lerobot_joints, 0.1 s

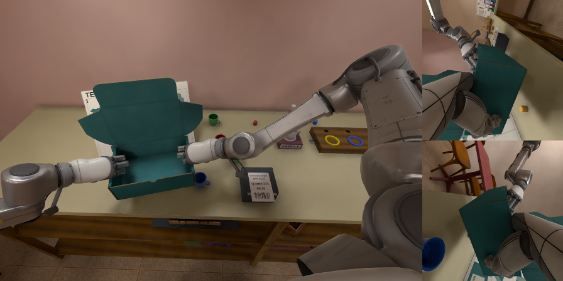R joints 73 66 -113 116 -55 -24 86, 560 -123 142, 69 12 -71, 2 98 19, 4, tips 17 42 133, 24 62 135, 6 63 135, -12 64 131. L joints 57 66 -88 109 -18 5 34, 598 119 146, 64 -28 -72, 25 96 -14, 4, tips 17 -42 132, 24 -62 134, 6 -63 134, -11 -64 131. Torso joints 774. Base. Head -22 46. Camera 130 -30 674, 64 -26 -72, -37 -93 0
{"right_j1.pos": 73.2, "right_j2.pos": 66.1, "right_j3.pos": -113.1, "right_j4.pos": 116.0, "right_j5.pos": -55.3, "right_j6.pos": -23.9, "right_j7.pos": 86.0, "right_grip.pos": 4, "right_thumb_x.pos": 17.2, "right_thumb_y.pos": 41.9, "right_thumb_z.pos": 132.9, "right_index_x.pos": 24.3, "right_index_y.pos": 61.6, "right_index_z.pos": 135.2, "right_middle_x.pos": 6.0, "right_middle_y.pos": 62.6, "right_middle_z.pos": 135.2, "right_ring_x.pos": -11.9, "right_ring_y.pos": 64.2, "right_ring_z.pos": 131.1, "left_j1.pos": 56.6, "left_j2.pos": 65.6, "left_j3.pos": -88.0, "left_j4.pos": 108.8, "left_j5.pos": -18.1, "left_j6.pos": 4.7, "left_j7.pos": 33.8, "left_grip.pos": 4, "left_thumb_x.pos": 17.3, "left_thumb_y.pos": -42.0, "left_thumb_z.pos": 132.4, "left_index_x.pos": 24.1, "left_index_y.pos": -61.7, "left_index_z.pos": 134.4, "left_middle_x.pos": 6.0, "left_middle_y.pos": -63.1, "left_middle_z.pos": 133.7, "left_ring_x.pos": -11.5, "left_ring_y.pos": -63.9, "left_ring_z.pos": 131.5, "t1.pos": 774.0, "forward.pos": 0.0, "left.pos": 0.0, "turn_left.pos": 0.0, "pan.pos": -22.0, "tilt.pos": 45.9}

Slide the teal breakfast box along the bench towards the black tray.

{"right_j1.pos": 72.9, "right_j2.pos": 66.2, "right_j3.pos": -112.7, "right_j4.pos": 116.0, "right_j5.pos": -55.7, "right_j6.pos": -23.8, "right_j7.pos": 86.3, "right_grip.pos": 0, "right_thumb_x.pos": 20.2, "right_thumb_y.pos": 67.8, "right_thumb_z.pos": 120.9, "right_index_x.pos": 22.1, "right_index_y.pos": 45.7, "right_index_z.pos": 128.3, "right_middle_x.pos": 6.2, "right_middle_y.pos": 54.7, "right_middle_z.pos": 131.3, "right_ring_x.pos": -10.9, "right_ring_y.pos": 60.2, "right_ring_z.pos": 130.1, "left_j1.pos": 56.4, "left_j2.pos": 65.6, "left_j3.pos": -87.9, "left_j4.pos": 108.8, "left_j5.pos": -18.0, "left_j6.pos": 4.7, "left_j7.pos": 33.8, "left_grip.pos": 0, "left_thumb_x.pos": 19.2, "left_thumb_y.pos": -65.4, "left_thumb_z.pos": 122.2, "left_index_x.pos": 22.1, "left_index_y.pos": -49.1, "left_index_z.pos": 129.0, "left_middle_x.pos": 6.4, "left_middle_y.pos": -57.7, "left_middle_z.pos": 131.5, "left_ring_x.pos": -11.4, "left_ring_y.pos": -58.9, "left_ring_z.pos": 129.7, "t1.pos": 774.0, "forward.pos": -24.3, "left.pos": -62.2, "turn_left.pos": 0.4, "pan.pos": -22.0, "tilt.pos": 45.9}
